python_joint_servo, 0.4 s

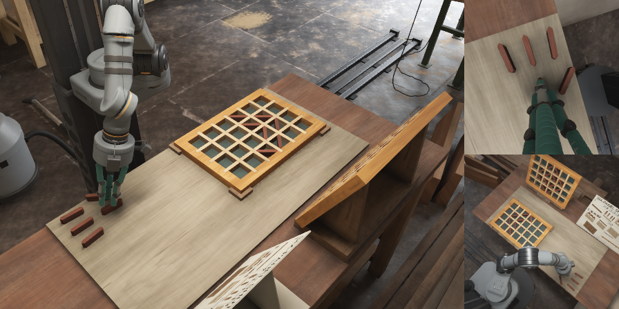R joints -20 69 26 120 -39 28 37, 411 -277 59, -2 -31 -95, -90 -40 15, 21. Torso joints 653. Base. Camera 1186 -592 963, -50 52 -69, 72 70 1
arm.servo_j([-0.347, 1.198, 0.452, 2.092, -0.682, 0.495, 0.643])
arm.gripper.move(0.021)
torso.move(0.653)
base.move(0.000, 0.000, 0.000)

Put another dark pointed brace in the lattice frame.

arm.servo_j([-0.375, 1.229, 0.504, 2.083, -0.728, 0.455, 0.721])
